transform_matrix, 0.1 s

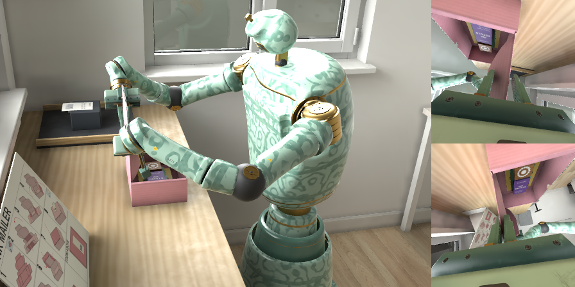R 572 -131 173, 8 78 -62, -99 11 0, 6. L 589 52 170, -7 -78 -62, 99 -11 2, 38. Base. Camera 827 1313 839, -33 -83 -45, -94 35 4
right matrix: -0.068 -0.994 0.080 0.572 -0.612 0.105 0.784 -0.131 -0.788 0.004 -0.616 0.173; gripper: 0.006
left matrix: 0.085 0.994 -0.070 0.589 0.612 -0.107 -0.783 0.052 -0.786 0.024 -0.618 0.170; gripper: 0.038
base: 0.000 0.000 0.000

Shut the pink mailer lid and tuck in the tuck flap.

right matrix: -0.074 -0.993 0.087 0.572 -0.611 0.114 0.783 -0.131 -0.788 0.005 -0.616 0.172; gripper: 0.003
left matrix: 0.163 0.987 0.016 0.585 0.629 -0.092 -0.772 0.071 -0.760 0.136 -0.636 0.175; gripper: 0.037
